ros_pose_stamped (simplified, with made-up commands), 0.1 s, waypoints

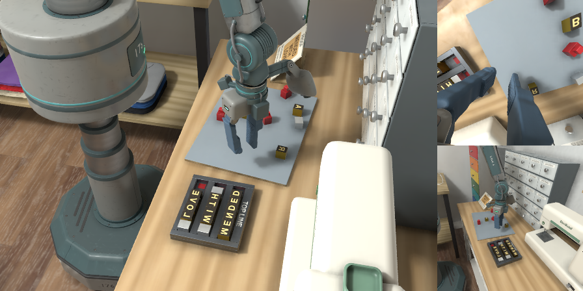R 472 -282 832, 0 -1 -100, 80 60 0, 28. Camera 489 -1059 1581, -8 71 -70, 100 9 -2
pose: {position: {x: 0.4724, y: -0.2817, z: 0.8324}, orientation: {x: 0.448, y: 0.894, z: -0.005, w: 0.004}}
gripper: {position: 0.0281}

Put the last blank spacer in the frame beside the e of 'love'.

pose: {position: {x: 0.5135, y: -0.2305, z: 0.8320}, orientation: {x: 0.290, y: 0.957, z: 0.002, w: 0.002}}
